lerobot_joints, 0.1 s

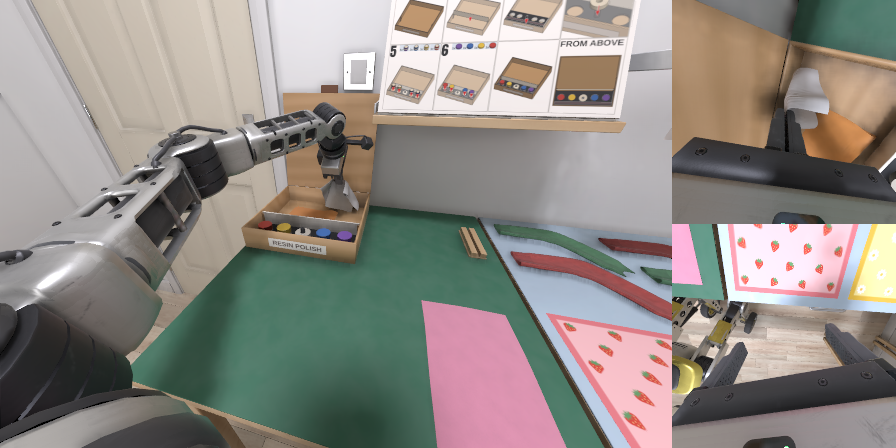R joints 119 78 -90 117 109 -111 5, 330 -341 167, 0 0 -100, 61 -79 0, 110. L joints 99 46 -91 61 73 -71 -52, 656 403 121, 51 19 -84, -79 -29 -54, 2. Torso joints 272. Base. Head 34 32. Camera 114 50 367, 70 47 -53, 56 -83 0
{"right_j1.pos": 118.6, "right_j2.pos": 77.7, "right_j3.pos": -90.5, "right_j4.pos": 117.2, "right_j5.pos": 109.0, "right_j6.pos": -111.2, "right_j7.pos": 5.4, "right_grip.pos": 100, "left_j1.pos": 98.5, "left_j2.pos": 45.8, "left_j3.pos": -90.8, "left_j4.pos": 61.2, "left_j5.pos": 73.1, "left_j6.pos": -71.0, "left_j7.pos": -52.2, "left_grip.pos": 2, "t1.pos": 271.9, "forward.pos": 0.0, "left.pos": 0.0, "turn_left.pos": 0.0, "pan.pos": 34.0, "tilt.pos": 32.1}

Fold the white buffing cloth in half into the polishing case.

{"right_j1.pos": 118.6, "right_j2.pos": 77.7, "right_j3.pos": -90.4, "right_j4.pos": 117.2, "right_j5.pos": 109.0, "right_j6.pos": -111.2, "right_j7.pos": 5.4, "right_grip.pos": 100, "left_j1.pos": 98.0, "left_j2.pos": 48.8, "left_j3.pos": -90.9, "left_j4.pos": 66.7, "left_j5.pos": 72.2, "left_j6.pos": -71.2, "left_j7.pos": -49.6, "left_grip.pos": 2, "t1.pos": 271.9, "forward.pos": 0.0, "left.pos": 0.0, "turn_left.pos": 0.0, "pan.pos": 34.0, "tilt.pos": 32.1}
